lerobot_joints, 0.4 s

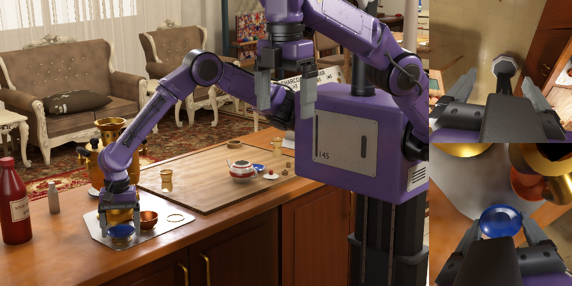R joints 129 17 -13 82 13 -52 122, 543 -432 964, 0 0 -100, -78 63 0, 79. L joints 139 -3 20 23 57 -159 81, 561 170 1409, 0 0 -100, 0 -100 0, 94. Torso joints 825. Base. Camera 1405 888 1684, -65 -70 -29, -73 69 -3
{"right_j1.pos": 128.7, "right_j2.pos": 17.4, "right_j3.pos": -12.8, "right_j4.pos": 81.8, "right_j5.pos": 12.9, "right_j6.pos": -52.1, "right_j7.pos": 122.1, "right_grip.pos": 84, "left_j1.pos": 139.4, "left_j2.pos": -2.9, "left_j3.pos": 20.1, "left_j4.pos": 23.3, "left_j5.pos": 57.2, "left_j6.pos": -158.7, "left_j7.pos": 81.1, "left_grip.pos": 100, "t1.pos": 824.8, "forward.pos": 0.0, "left.pos": 0.0, "turn_left.pos": 0.0}

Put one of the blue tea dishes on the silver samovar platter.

{"right_j1.pos": 126.9, "right_j2.pos": 17.6, "right_j3.pos": -12.5, "right_j4.pos": 81.3, "right_j5.pos": 12.8, "right_j6.pos": -50.4, "right_j7.pos": 121.4, "right_grip.pos": 81, "left_j1.pos": 139.4, "left_j2.pos": -2.9, "left_j3.pos": 20.1, "left_j4.pos": 23.3, "left_j5.pos": 57.2, "left_j6.pos": -158.8, "left_j7.pos": 81.1, "left_grip.pos": 100, "t1.pos": 824.8, "forward.pos": -0.2, "left.pos": 0.0, "turn_left.pos": 0.0}
